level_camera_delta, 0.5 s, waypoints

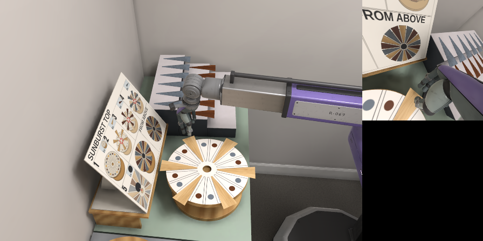R -15 950 921, 16 91 -39, -40 42 81, 20, tips 15 31 122, 24 66 123, 6 65 123, -9 31 78, -18 32 70. Base. Camera 1109, -3 69 72, 100 4 0

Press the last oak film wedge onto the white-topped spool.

R524475444502503497502t500498500i500500500m500501500r500500500l500500501
